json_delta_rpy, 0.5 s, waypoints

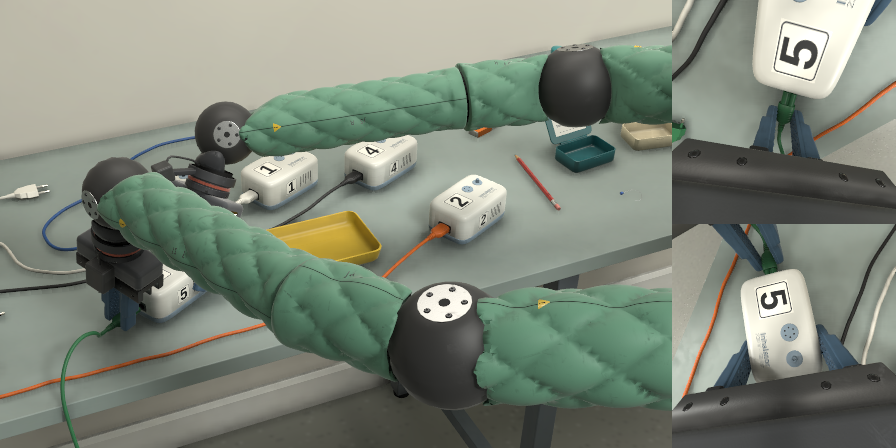R 1079 59 33, 14 55 -82, 97 -24 0, 75. L 1106 173 34, 14 -3 -99, -96 24 -15, 19. Camera 439 1069 927, 30 -77 -57, -93 -37 0

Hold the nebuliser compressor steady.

{"right": {"position": {"x": -0.2, "y": 0.1, "z": -3.3}, "rotation": {"roll": -0.1, "pitch": 0.1, "yaw": -0.1}, "grip": 0.59}, "left": {"position": {"x": -0.9, "y": -7.9, "z": 0.0}, "rotation": {"roll": 0.2, "pitch": -0.4, "yaw": -0.5}, "grip": 0.00}}
